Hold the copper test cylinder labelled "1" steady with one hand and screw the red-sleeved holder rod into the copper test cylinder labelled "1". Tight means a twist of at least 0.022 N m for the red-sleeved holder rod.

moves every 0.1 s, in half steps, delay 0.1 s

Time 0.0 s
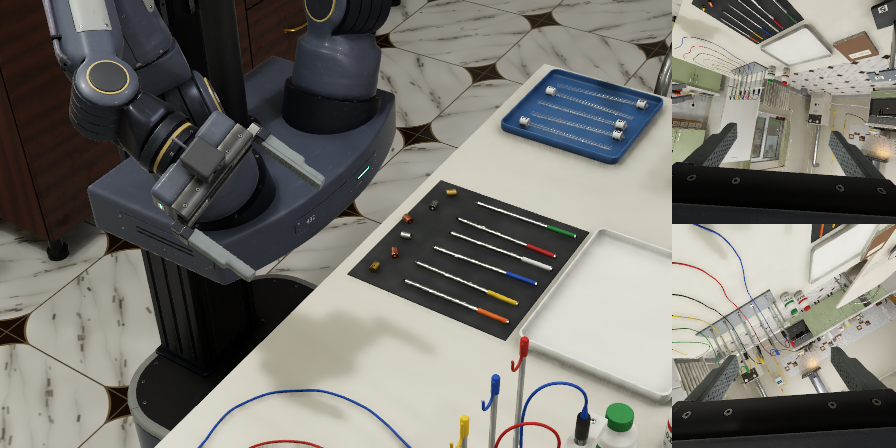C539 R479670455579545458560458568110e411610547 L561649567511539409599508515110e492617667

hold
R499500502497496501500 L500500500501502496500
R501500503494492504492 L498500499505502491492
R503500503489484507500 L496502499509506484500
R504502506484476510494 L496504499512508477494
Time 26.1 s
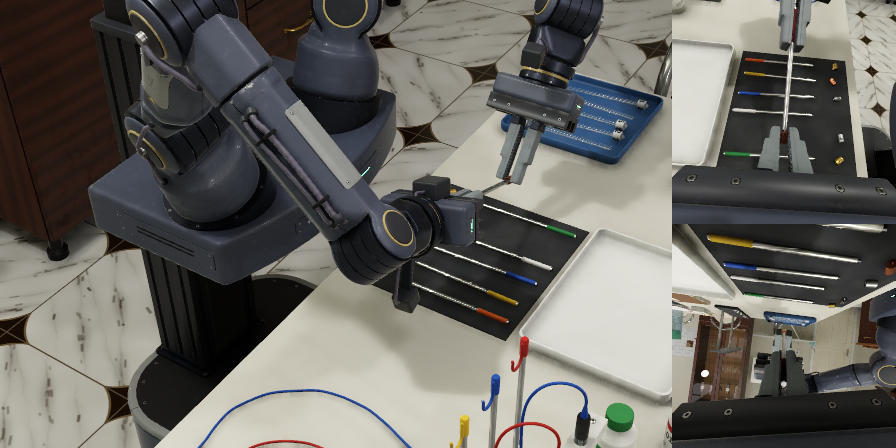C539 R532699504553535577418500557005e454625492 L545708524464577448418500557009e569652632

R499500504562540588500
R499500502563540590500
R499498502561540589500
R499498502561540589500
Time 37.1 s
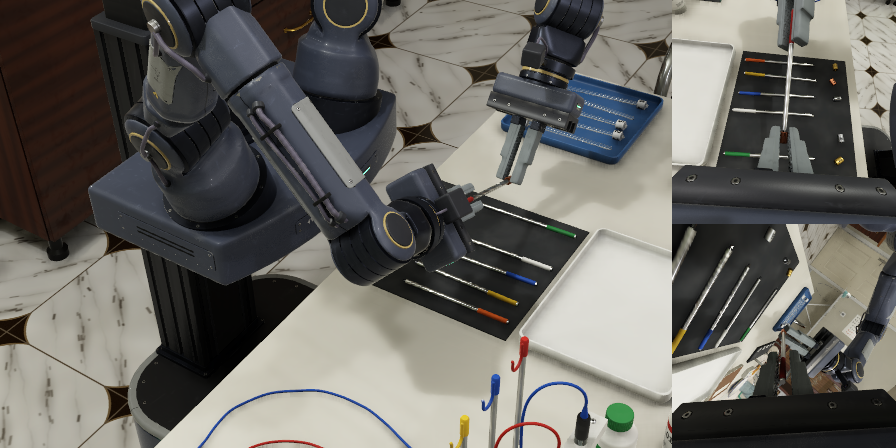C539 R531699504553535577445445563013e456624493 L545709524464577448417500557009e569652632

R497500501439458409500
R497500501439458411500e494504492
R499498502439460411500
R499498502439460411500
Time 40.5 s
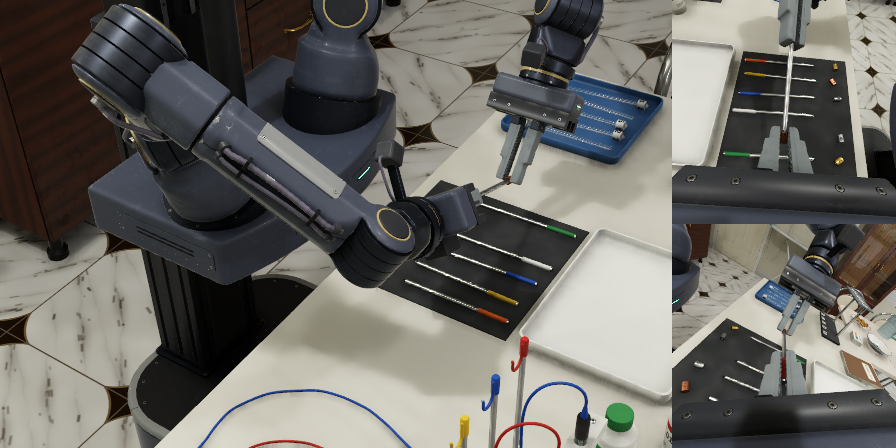C539 R531699503553534577583463459005e442632482 L545709524464577448417500556009e569652632

R499498502559540589500
R497498501561540591500
R497500501561540589500
R499500502561540591500
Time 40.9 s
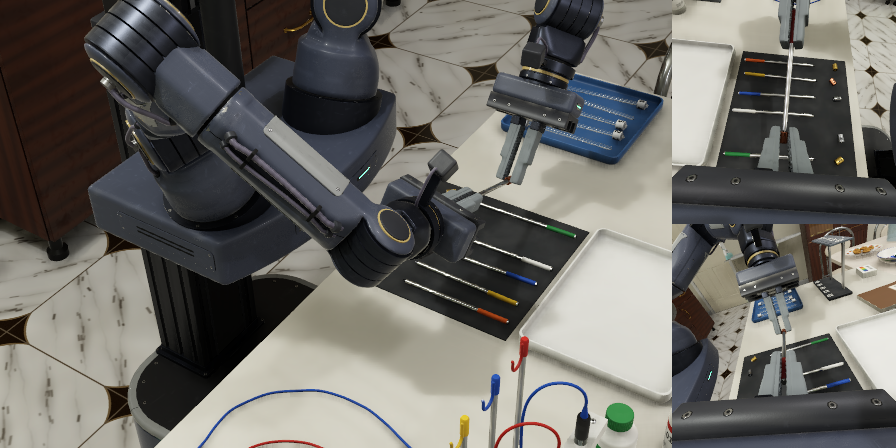C539 R531699503553535577572529437005e444630484 L545709524464577448418500557009e569652632

R499500502559540589500
R499500502559540589500
R497500501561540589500
R497500501559540589500
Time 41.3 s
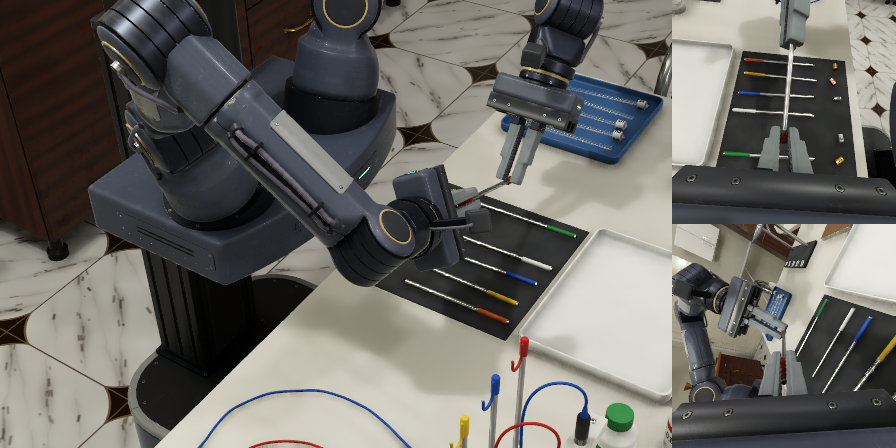C539 R531699503553535577506589455005e448628487 L545709524464577448418500557009e569652632

R497500503561540591500
R499498502561538589500
R499498502561540589500
R499498502561540589500e522492516
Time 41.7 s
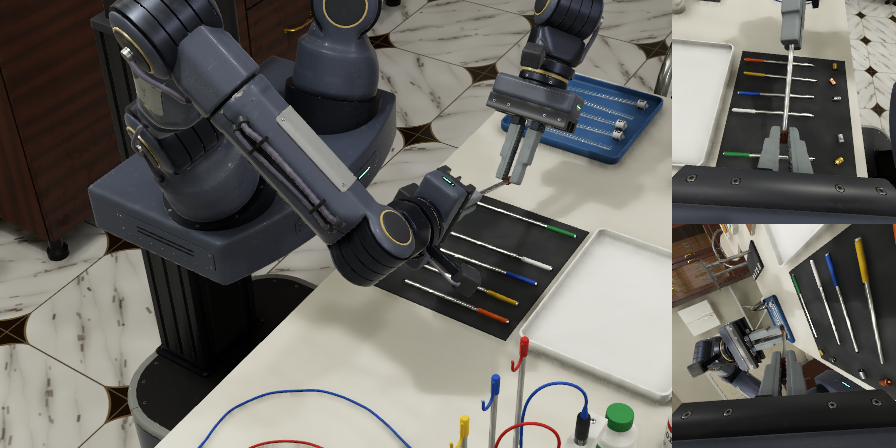C539 R531699503553535577441581504005e451626489 L545709524464577448417500556009e569652632

R497500503561540589500
R497500501559538589500
R497500501561538589500
R497498501561540589500
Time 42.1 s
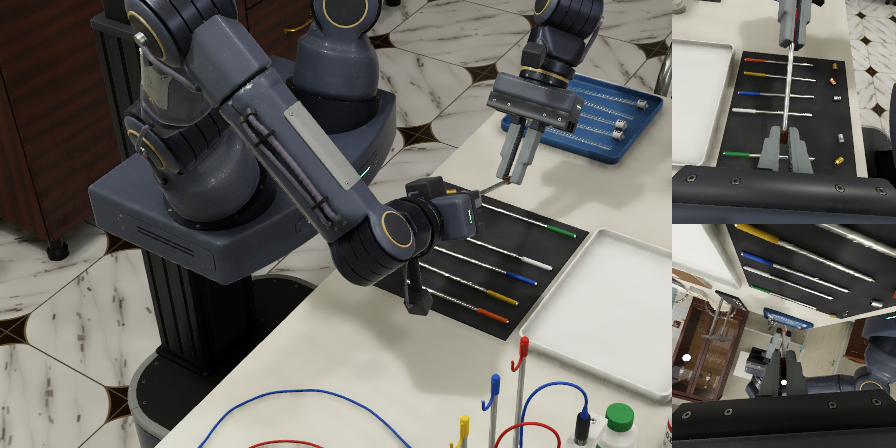C539 R531699503553535577415519549005e454625492 L545709524464577448417500556009e569652632

R499498504561540589500
R499498502561540589500
R499500502561538589500
R497498501563540592500
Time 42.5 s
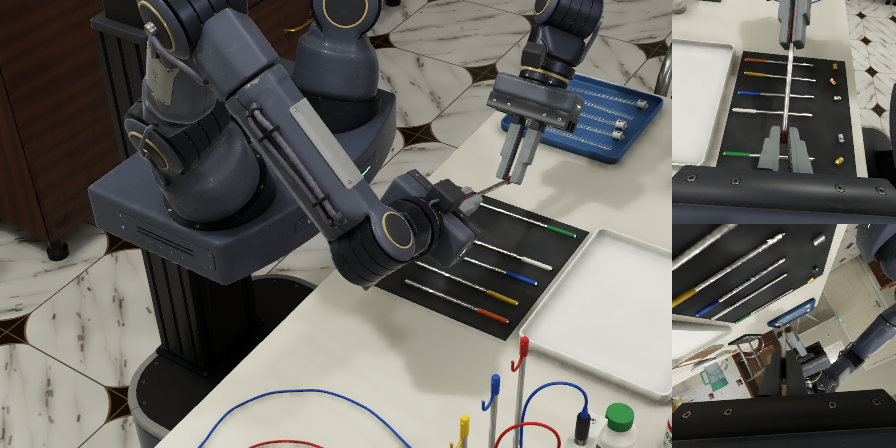C539 R531699504553535577444445563005e457624494 L545709524464577448417500556009e569652632

R497498501563540592500
R497498501561540589500
R499500502561540589500
R499500502560538587500
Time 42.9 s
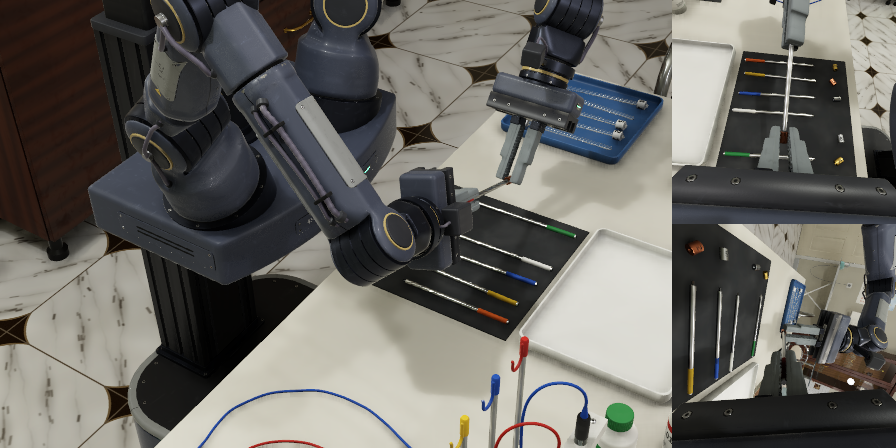C539 R531699504553535577511407534005e460623496 L545709524464577448417500556009e569652632

R497498501548530571500
R497498501524516537500
R497498501507504511500
hold
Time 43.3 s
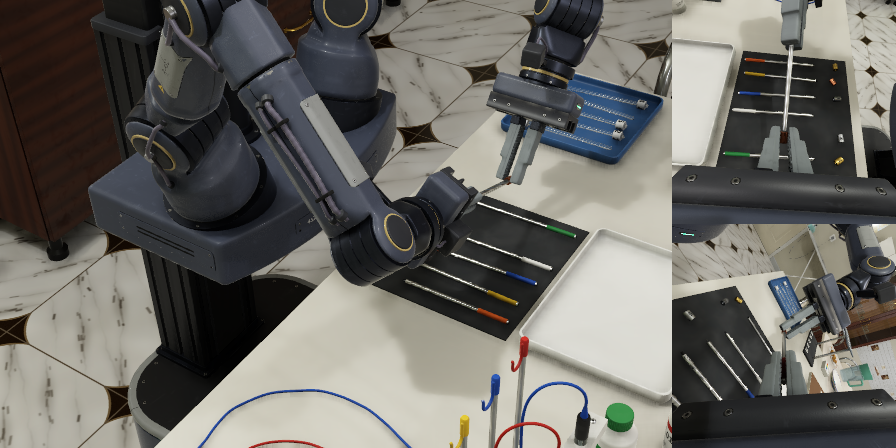C539 R531699504553535577551414503005e461623498 L545709524464577448417500557009e569652632

hold
R497498501498500499510
R497498501500500500508
hold
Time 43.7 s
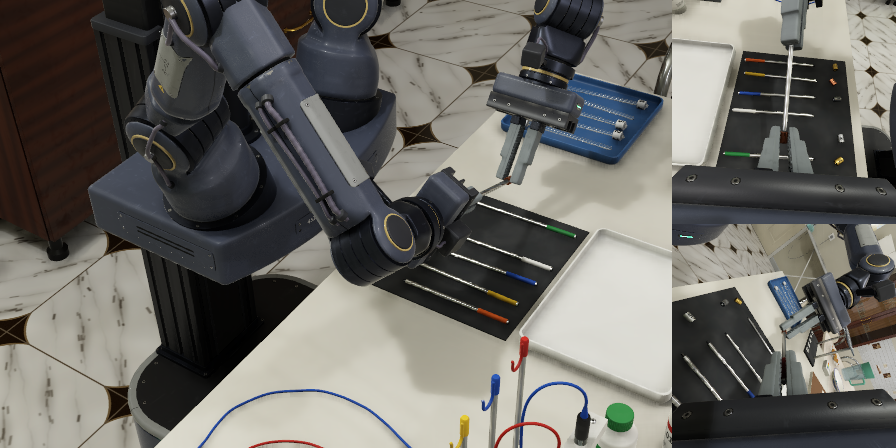C539 R531699504553535577551414503005e461623498 L545709524464577448418500557009e569652632

hold
R499500502485490480500
R499500502463476446500
R499498502445464419500
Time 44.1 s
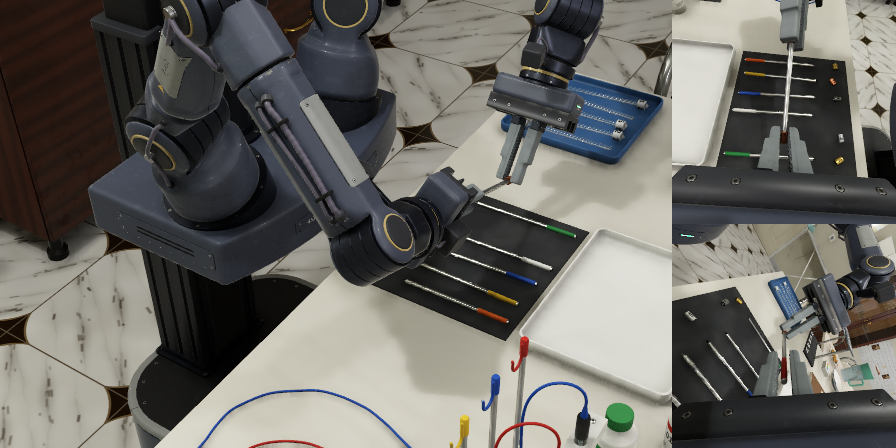C539 R531699504553535578542410512013e460623497 L545709524464577448417500556009e569652632

R497498501440460413500
R497498501437460410500e494504494
R498500499439460411500
R499498502439460411500
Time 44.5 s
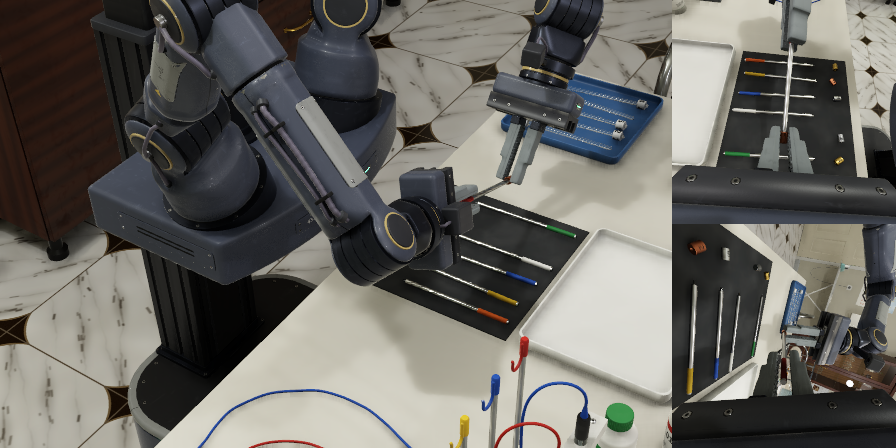C539 R531699504553535577475419553013e458624495 L545709524464577448417500557009e569652632

R499498502439460411500
R497498501439460411500
R497500501441460411500
R499498502440460413500
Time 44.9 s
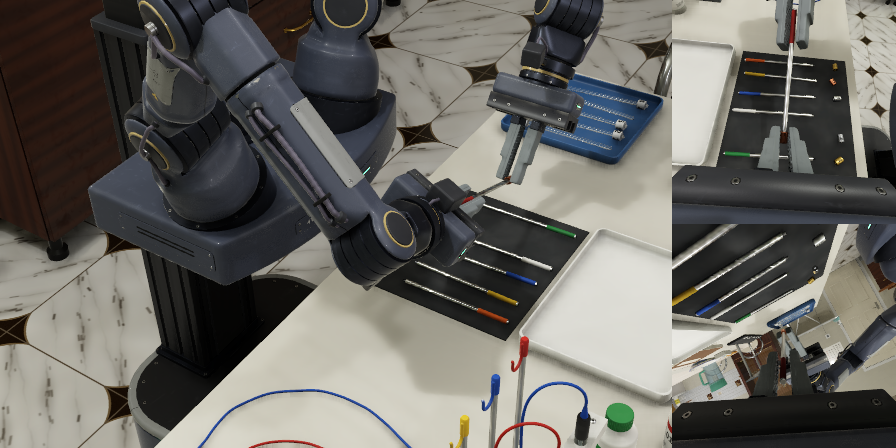C539 R531699504553535577423481561013e455625493 L545709524464577448417500557009e569652632

R500498500439460411500
R498498499437460410500
R497500501437458410500
R499498502437458410500
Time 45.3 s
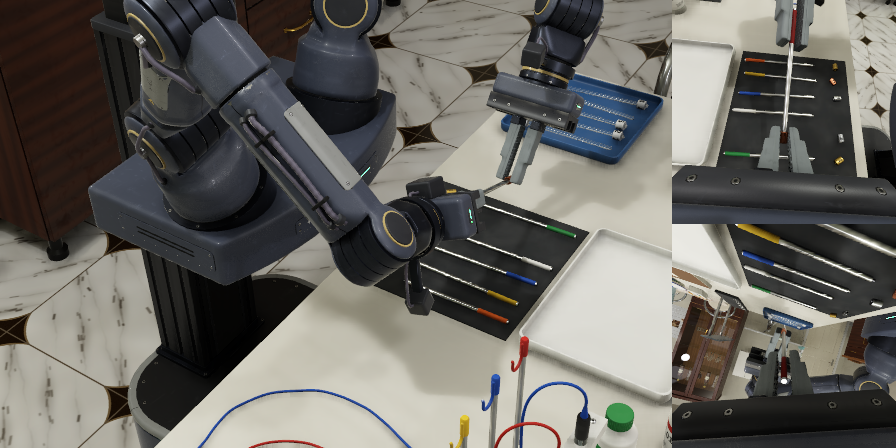C539 R531699504553535577421555529013e452626490 L545709524464577448417500557009e569652632

R499498502439460411500
R497498501441460411500
R497498501439460411500
R499500502439460411500
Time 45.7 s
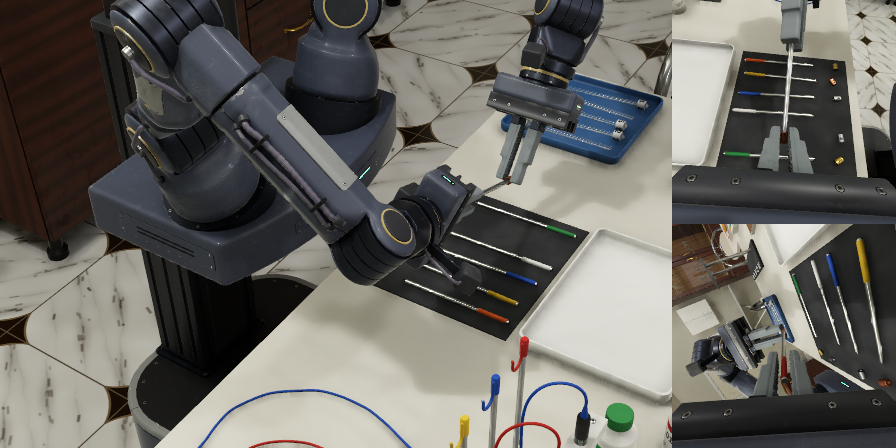C539 R531699504553535577472593477013e449627488 L545709524464577448417500557009e569652632

R499498502438460412500
R499498502438460412500
R497498501439460411500
R497500501439460411500e491510489
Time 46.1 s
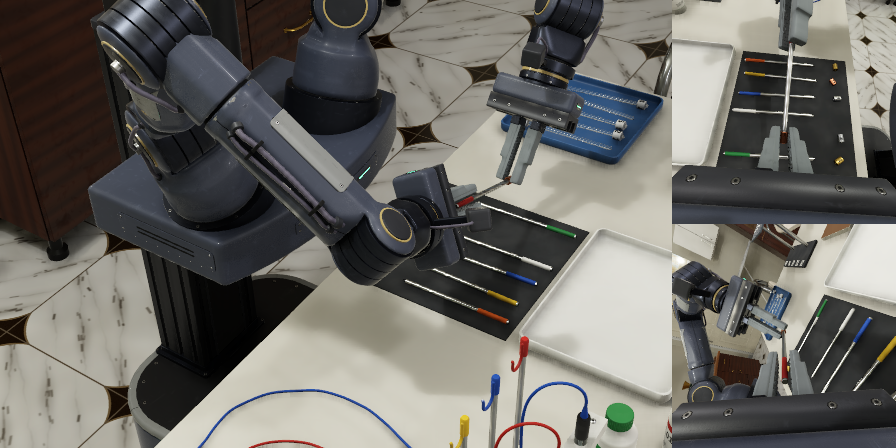C539 R531699504553535577540569440013e445629485 L545709524464577448417500557009e569652632

R498500499439460411500
R499498502439460411500
R499498502439460411500
R499498502439460411500
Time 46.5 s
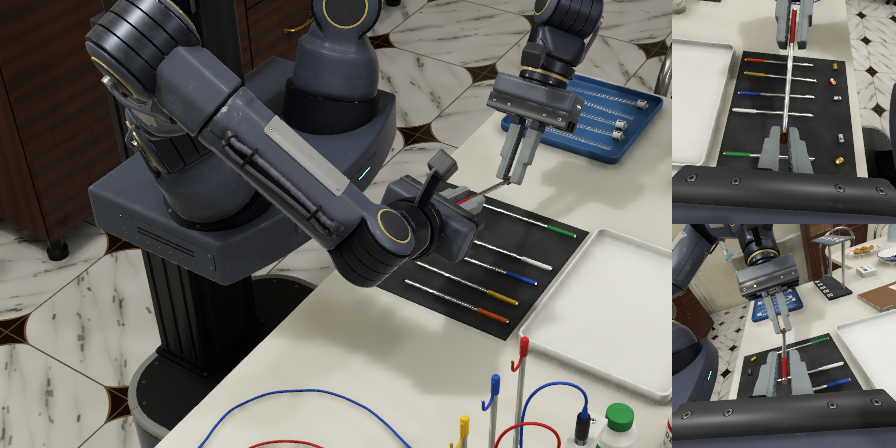C539 R531699504553535577582501443013e443631483 L545709524464577448417500557009e569652632

R497498501437460410500
R497498501453470432500
R499498502474484462500
hold
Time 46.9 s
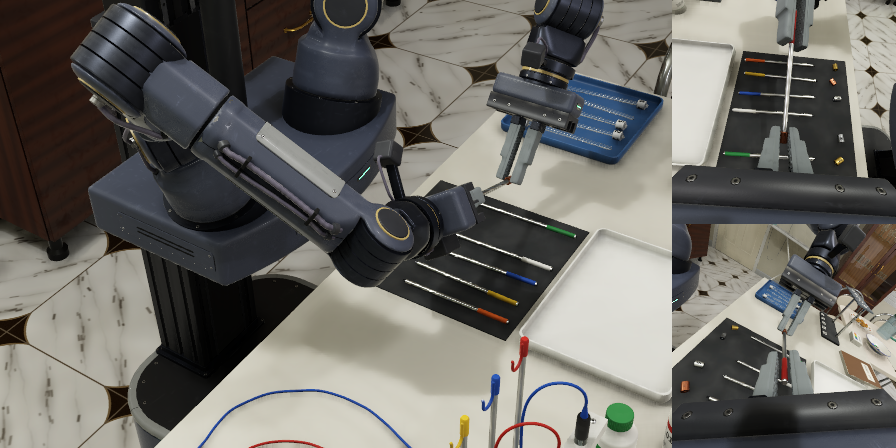C539 R531699504553534577575439475013e440634480 L545709524464577448417500557009e569652632

hold
R497500501
R497500501499500502487
hold
R499498502500500500500
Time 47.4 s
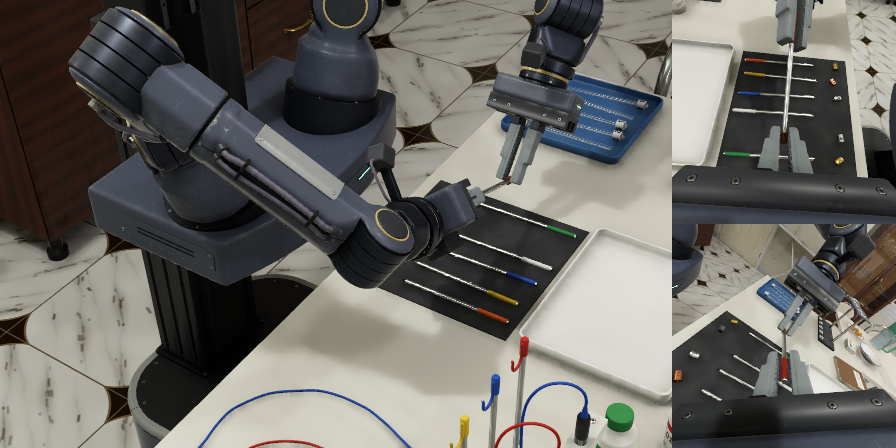C539 R531699504553535577575438476013e440634480 L545709524464577448417500556009e569652632

hold
hold
hold
R499498502513508519500
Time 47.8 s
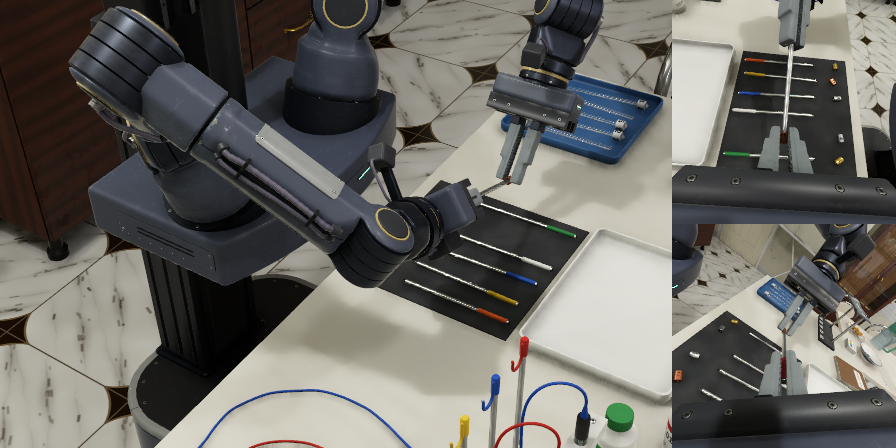C539 R531699504553535577575438476005e440634480 L545709524464577448417500556009e569652632

R499498502537524554500
R499498502554534579500
R499498502562540588500
R497498501560540587500
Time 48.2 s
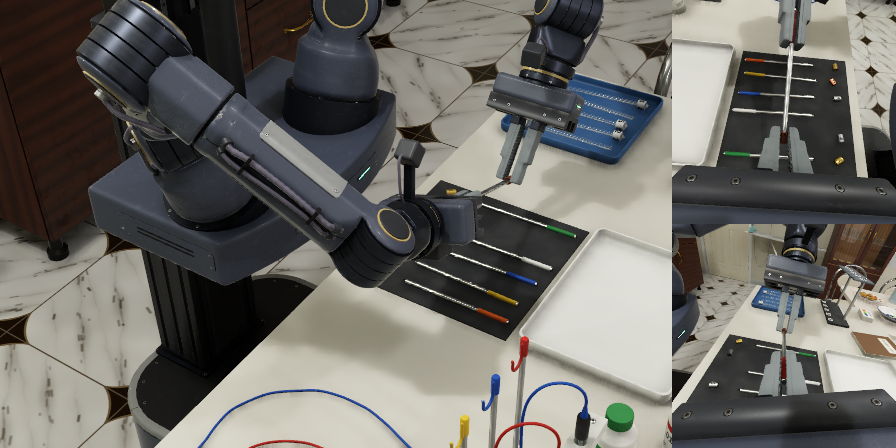C539 R531699503553535577584491446005e442631482 L545709524464577448417500556009e569652632

R497498501561540589500
R499500502561540589500
R499500502561540589500
R499498502559540589500e522488516
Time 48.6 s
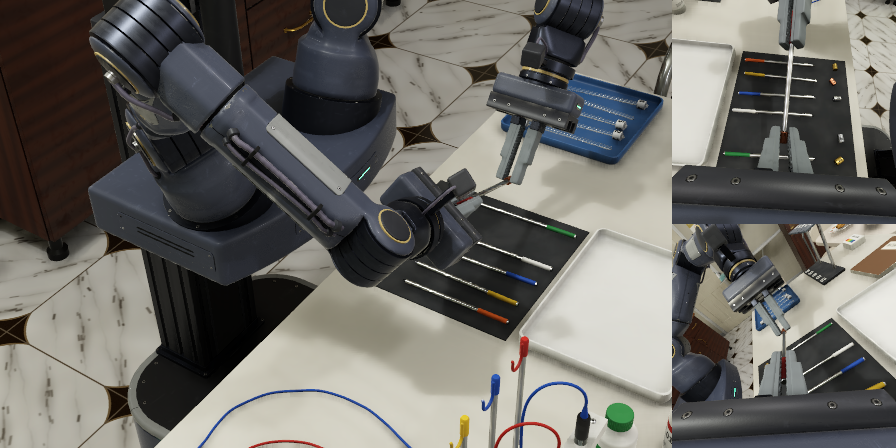C539 R531699504553535577555556437005e445630485 L545709524464577448418500557009e569652632

R497498501561540591500
R499498502559540589500
R497500501561540589500
R497500501561540589500
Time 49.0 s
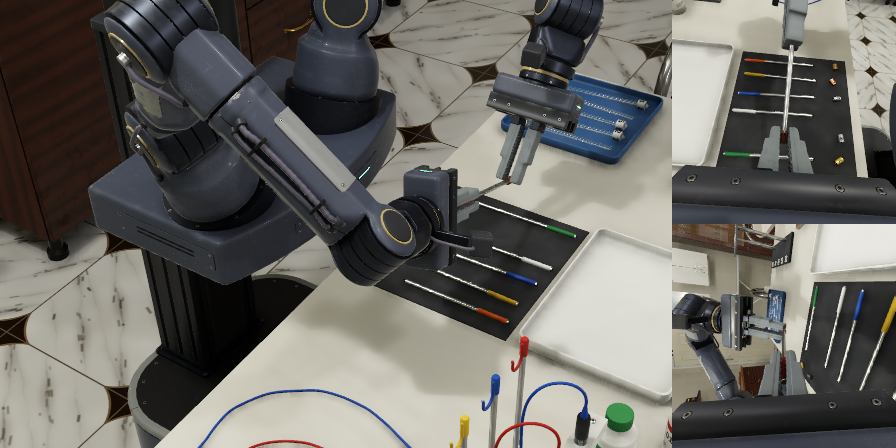C539 R531699504553535577488593466005e448627488 L545709524464577448418500557009e569652632

R497500501561540589500
R499500502561540591500
R499498502561540591500
R497500501559540589500
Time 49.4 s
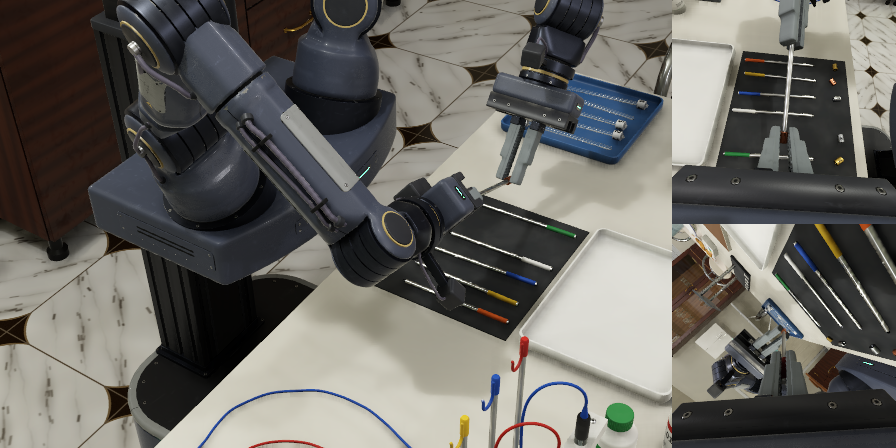C539 R531699504553535578425562523005e452626490 L545709524464577448417500556009e569652632

R497500501559540589500
R497500501559538589500
R497498501559538589500
R497498501559538589500
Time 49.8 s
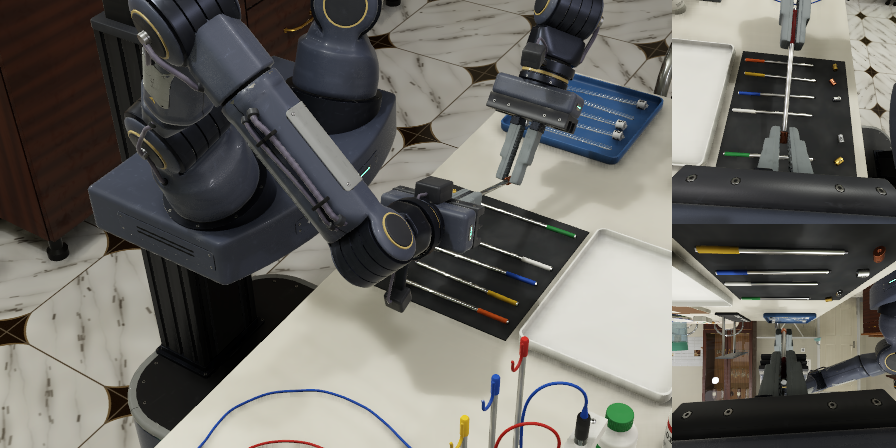C539 R531699504553534577420490559005e455625492 L545709524464577448417499556009e569652632

R497500501561540591500
R499500502559538589500
R497500501561538589500
R497498501561540591500e521496513
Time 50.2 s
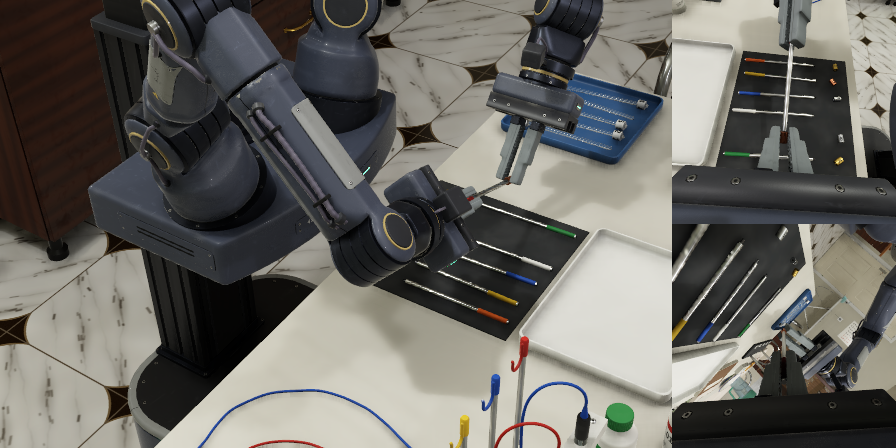C539 R531699504553534577466425556005e457624494 L545709524464577448417499556009e569652632

R497498501563540592500
R497498501561538589500
R497500501561538589500
R497498501548530571500
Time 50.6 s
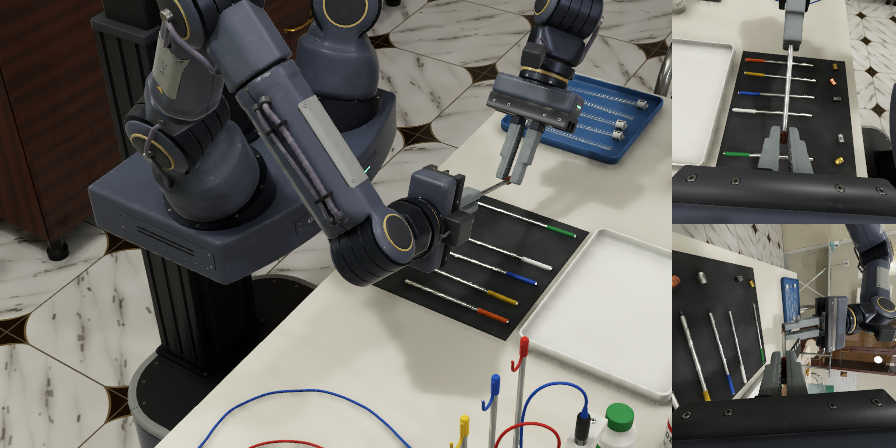C539 R531699504553534577536408516005e461623497 L545709524464577448417499556009e569652632

R497498501526516538500
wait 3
R497498501500498500510
R497498501500498500508
hold
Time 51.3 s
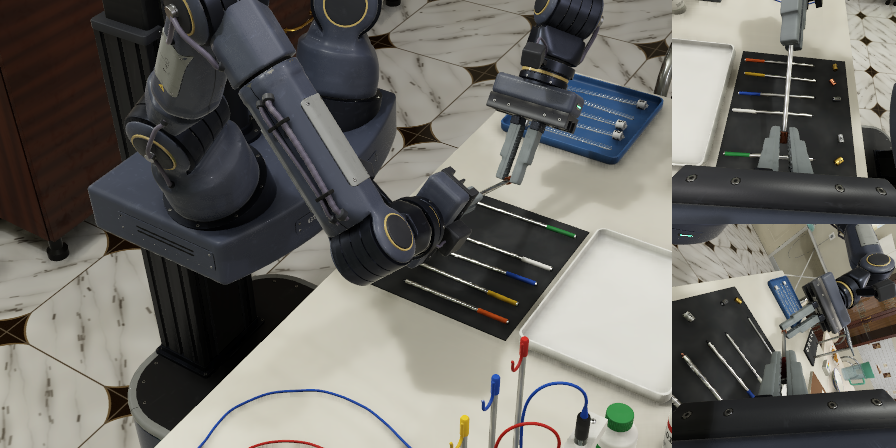C539 R531699504553535577551414503005e461623498 L545709524464577448417500556009e569652632

hold
hold
hold
R499500502487492481500
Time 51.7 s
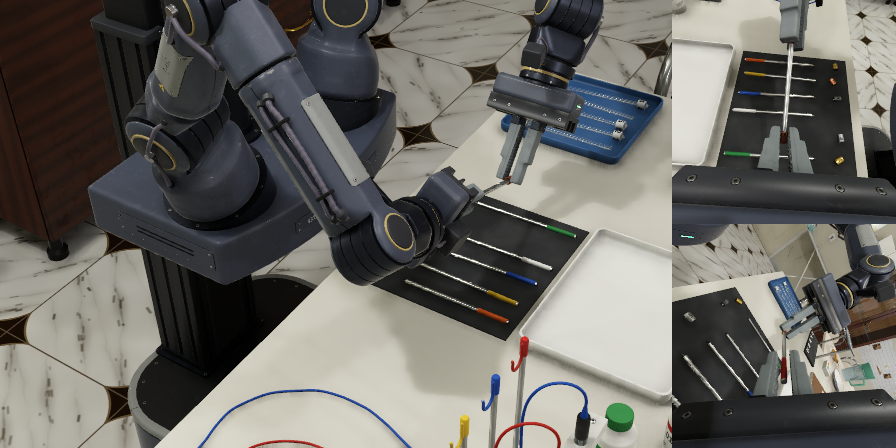C539 R531699504553535578551414503013e461623498 L545709524464577448417500556009e569652632

R499500502463476446500
R497498501446464419500
R497498501441460411500
R497498501439460411500
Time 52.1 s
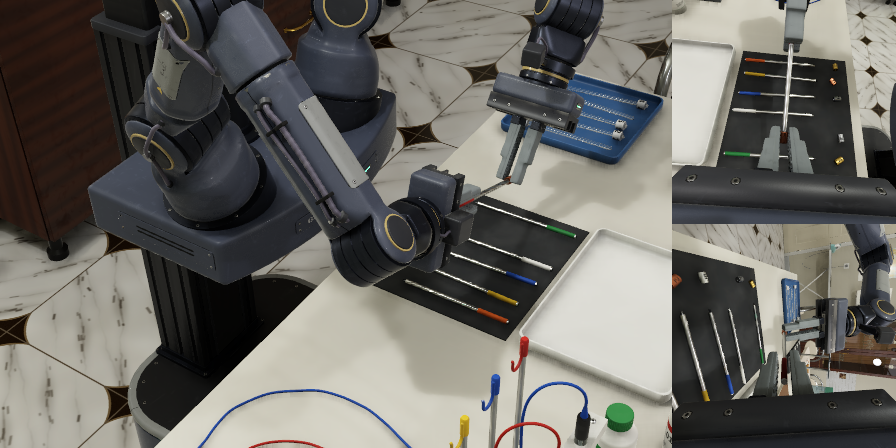C539 R531699504553534578501408540013e459624496 L545709524464577448417500556009e569652632

R499498502437460410500
R499498502439460411500
R499500502439460411500e494504494
R498500499439460411500
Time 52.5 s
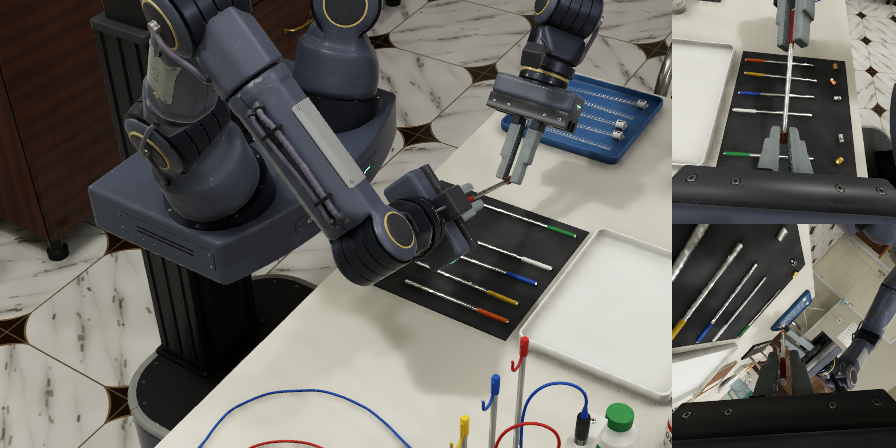C539 R531699504553535578437454563013e456624494 L545709524464577448417500557009e569652632

R497498501440460413500
R497498501441460411500
R499498502437460408500
R500498500439460411500
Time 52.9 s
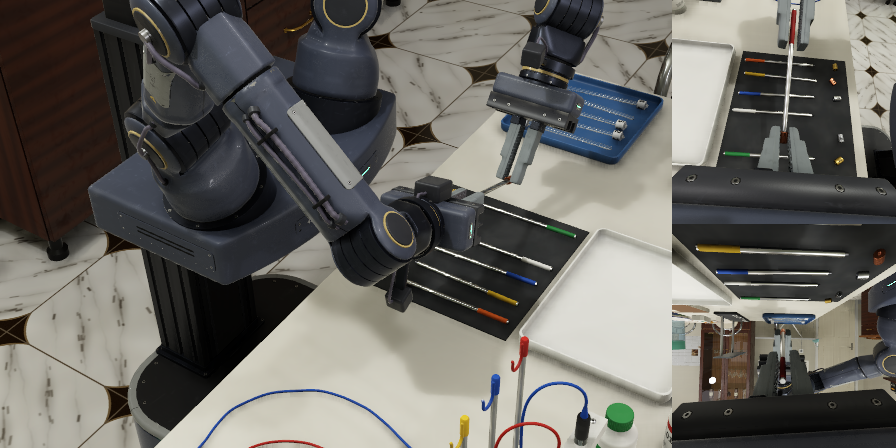C539 R531699504553535577415529545013e454625492 L545709524464577448417500557009e569652632

R499498502437458410500
R497500501437460410500
R497498501439460411500
R497498501439460411500
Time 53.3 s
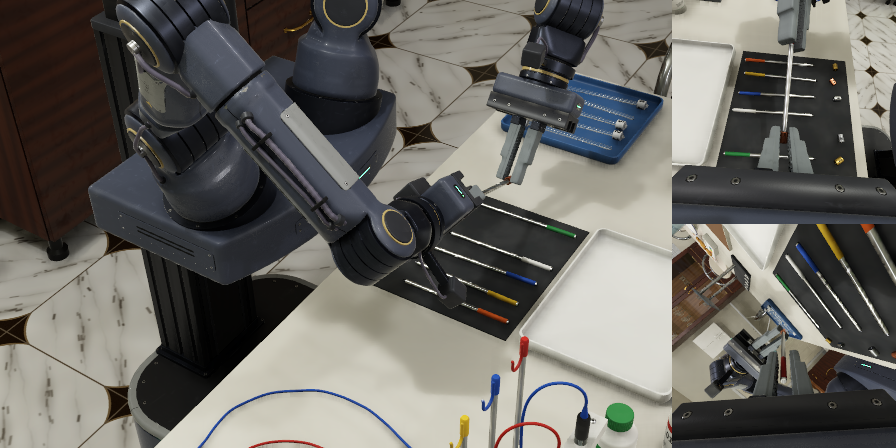C539 R531699504553535577448586496013e450626489 L545709524464577448417500557009e569652632

R500498500439460411500
R499498502439460411500
R499498502439460411500
R497500501437460410500
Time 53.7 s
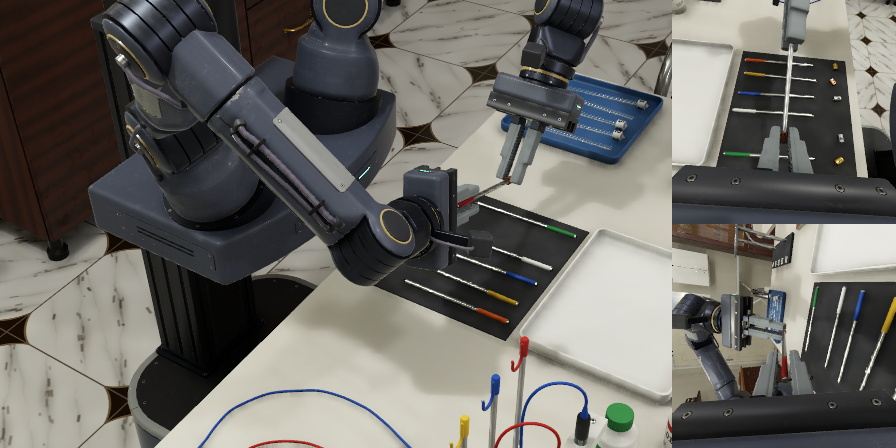C539 R531699504553535577515586451013e447628487 L545709524464577448417500557009e569652632

R497500501437458410500
R497498501438460412500
R500498500437460410500e491510489
R499498502439460411500
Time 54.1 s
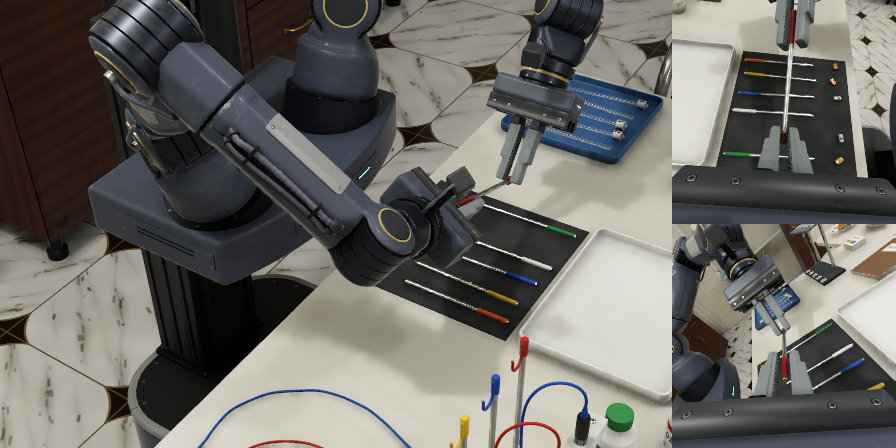C539 R531699503553535577572529437013e444630484 L545709524464577448417500557009e569652632

R499498502439460411500
R497500501439460411500
R497500501437460410500
R499498502452468429500
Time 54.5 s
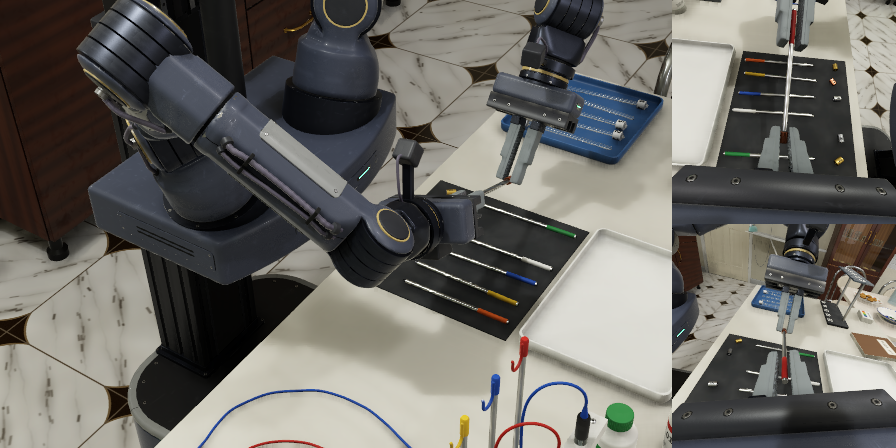C539 R531699504553535577583462460013e442632482 L545709524464577448417500557009e569652632

R499498502476484465500
hold
R499498502500500500500
R499498502500500500500
R497498501500500500487
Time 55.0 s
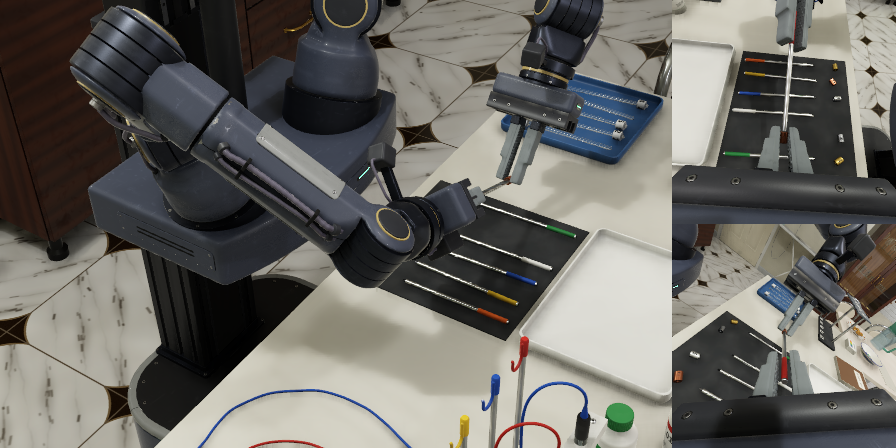C539 R531699504553535577575438476013e440633480 L545709524464577448417500556009e569652632

hold
hold
hold
hold
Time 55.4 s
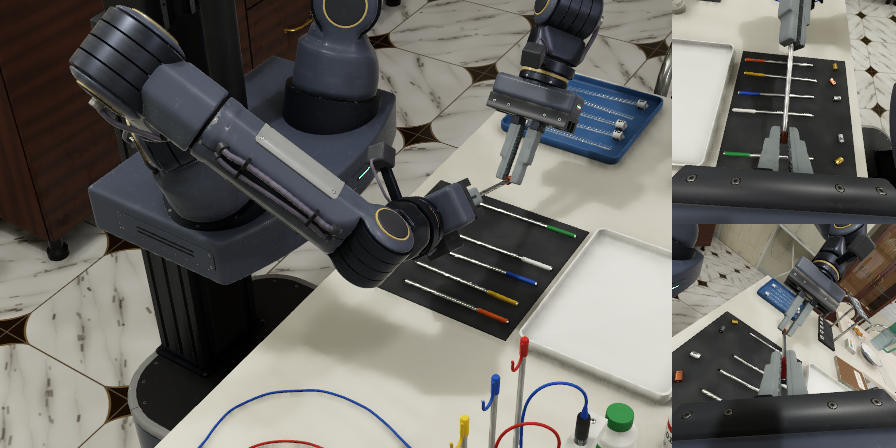C539 R531699504553535577575438476005e440633480 L545709524464577448418500557009e569652632

hold
R499500502513508519500
R499500502537524554500
R499498502554536579500
R499498502560540587500
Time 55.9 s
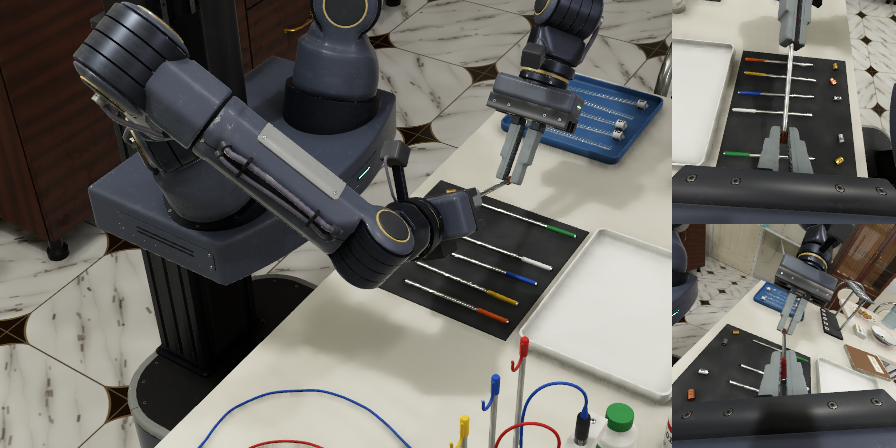C539 R531699504553534577584472454005e442632482 L545709524464578448418500557009e569652632

R499498502561540589500
R499498502559538589500
R499500502559540589500
R499500502561540589500
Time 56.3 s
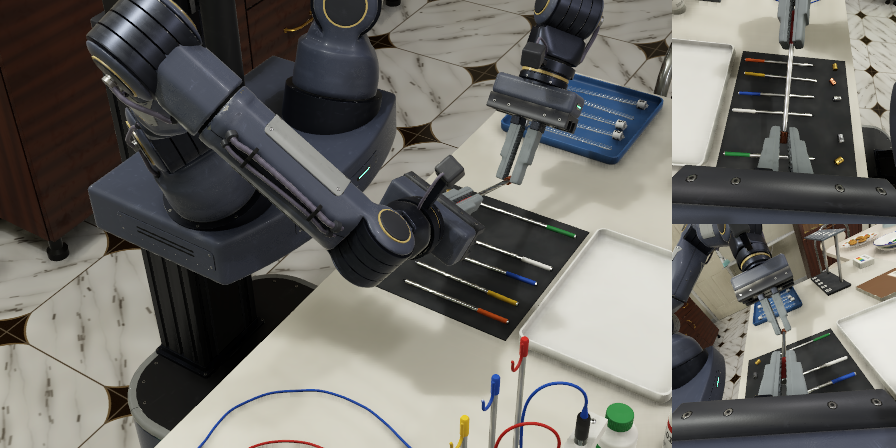C539 R531699504553535577561548436005e445629485 L545709524464577448418500557009e569652632

R497500501561540589500e522488516
R497500501559540589500
R499500504559538589500
R499500502559538589500
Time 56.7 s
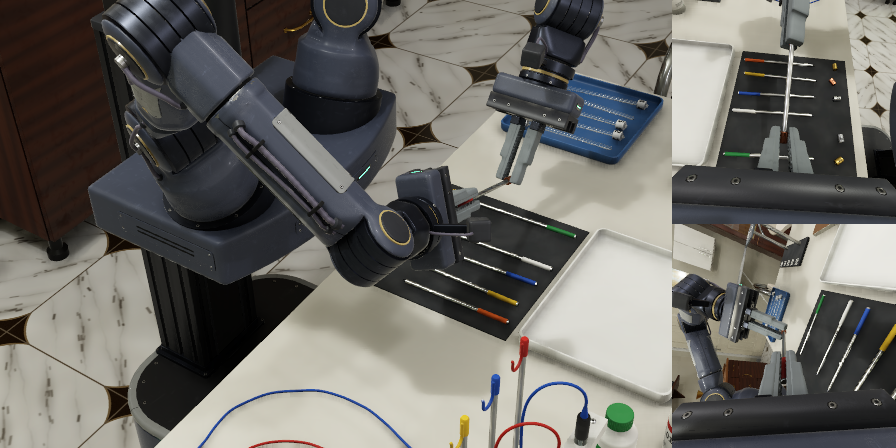C539 R531699504553535577497592461005e449627488 L545709524464577448418500557009e569652632

R499498502561540589500
R497498501561540591500
R497498503561540591500
R497500501559538589500
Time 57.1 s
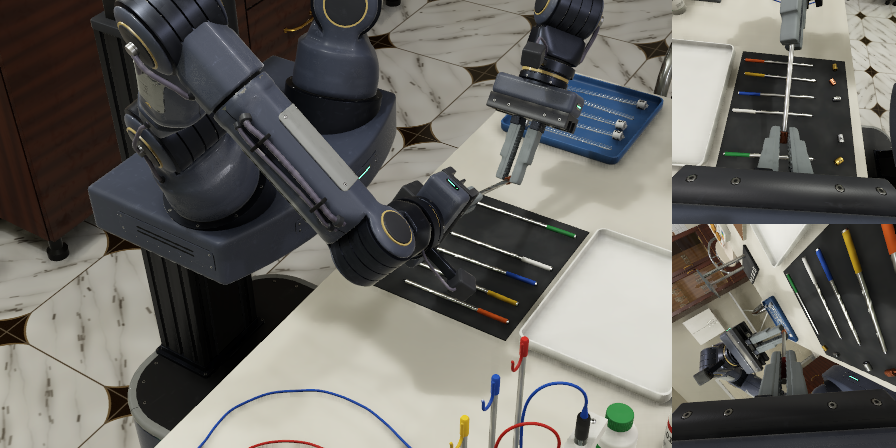C539 R531699503553535577435575511005e451626490 L545709524464577448418500557009e569652632

R499500502559538589500
R499500502563540592500
R497500503561540589500
R497498503561540589500
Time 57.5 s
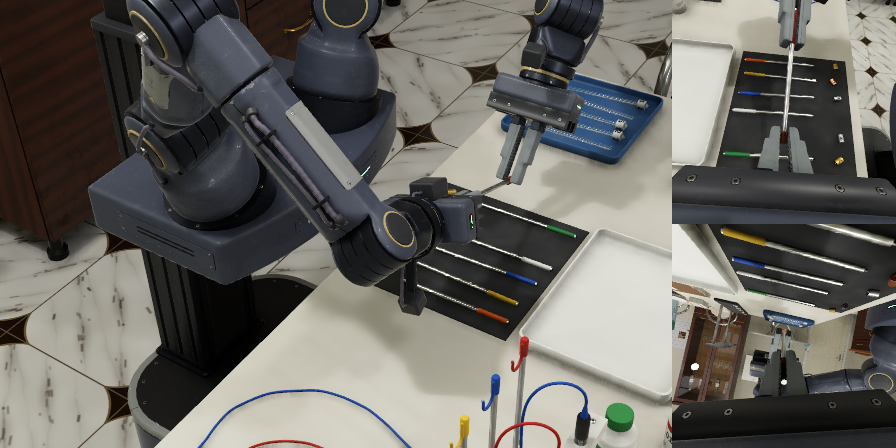C539 R531699504553535577416509554005e454625492 L545709524464577448417499556009e569652632

R497498501559538589500
R499498502563540592500
R499500502563540590500
R497500501560538587500
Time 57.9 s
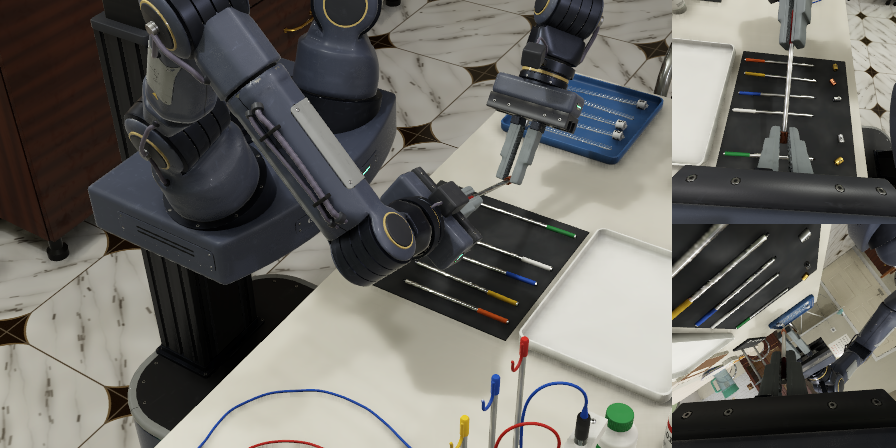C539 R531699504553535577452437561005e457624494 L545709524464577448417500556009e569652632

R497498501561540589500
R499498502559538589500
R499498502561540589500e522498516
R497500501563540590500
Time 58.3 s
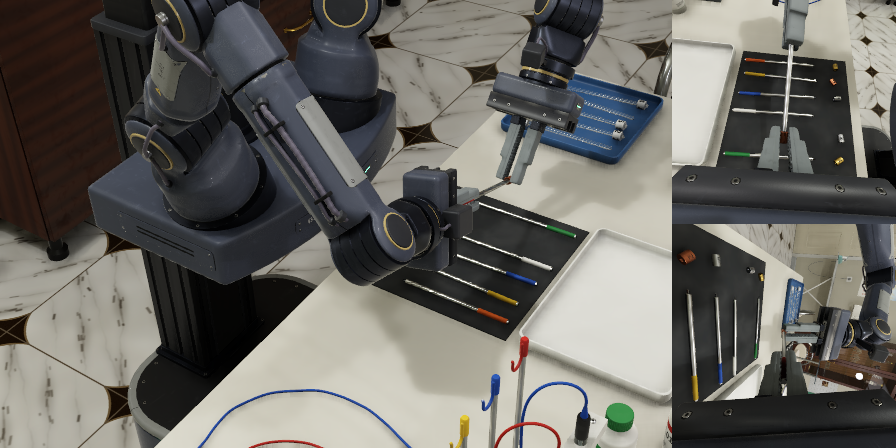C539 R531699504553535577520406528005e460623497 L545709524464577448417500556009e569652632

R497498501548530571500
R497498501526516538500
hold
hold
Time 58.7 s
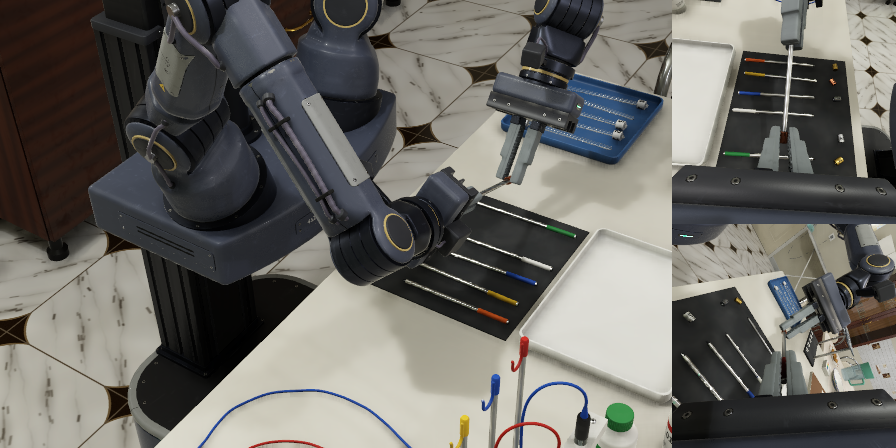C539 R531699504553534577551414503005e462623498 L545709524464577448418500557009e569652632

hold
R499498502500500500510
R499498502500500500508
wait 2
R497500501485490480500
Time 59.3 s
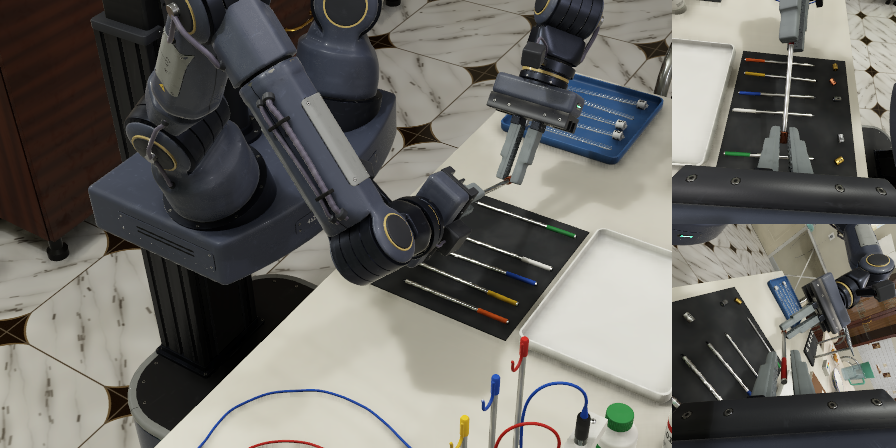C539 R531699504553534577551414503015e462623498 L545709524464577448417500556009e569652632

R497500501463476446500
R498498499446464421500
R498498499439460411500
R499498502439460411500
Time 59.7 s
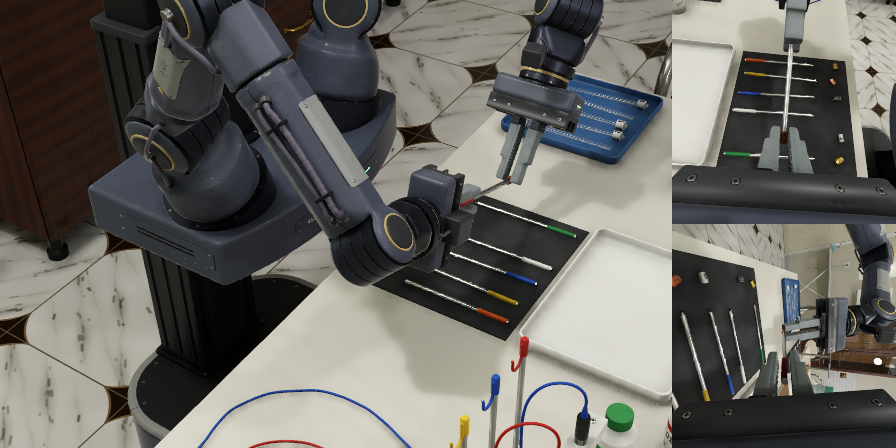C539 R531699504553535578501409540013e459624496 L545709524464577448417500556009e569652632

R497500501439462411500
R497500501439460411500
R497498501438460412500
R500498500437460410500
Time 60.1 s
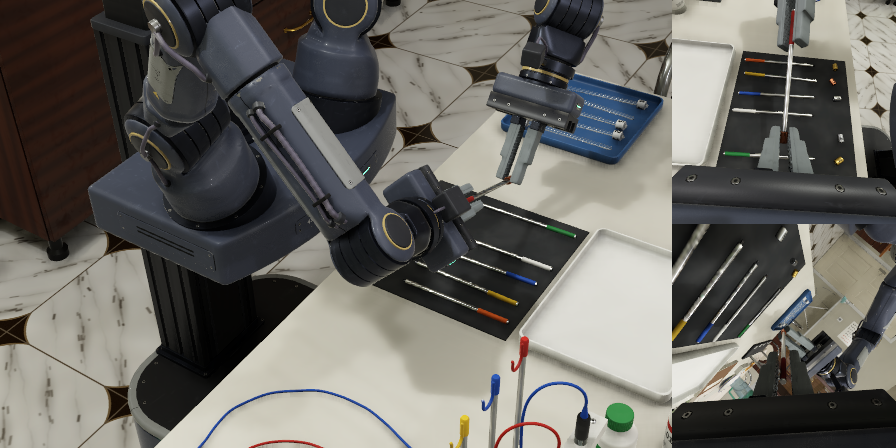C539 R531699504553535577438453563013e456624494 L545709524464577448417500557009e569652632

R500498500439460411500
R499498502439460409500
R497498501439460411500
R497498501437460410500
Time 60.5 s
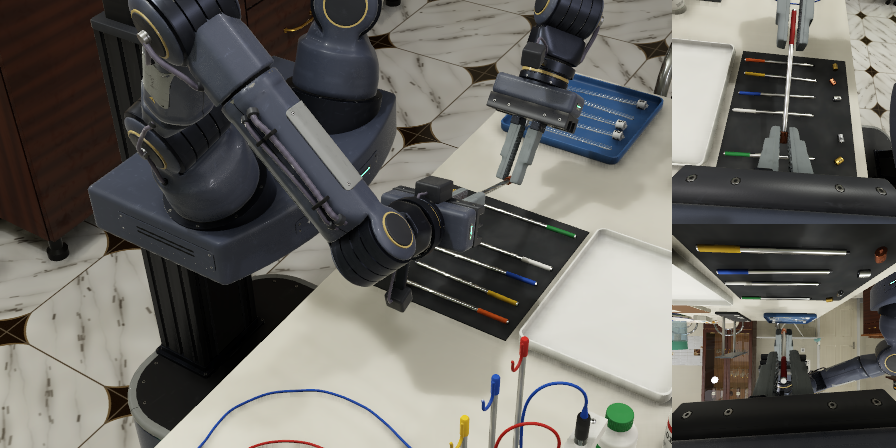C539 R531699504553534577416529545013e453625491 L545709524464577448417500557009e569652632

R499498502439460411500
R499500502439460411500e494506492
R497500501439460411500
R497498501439460411500
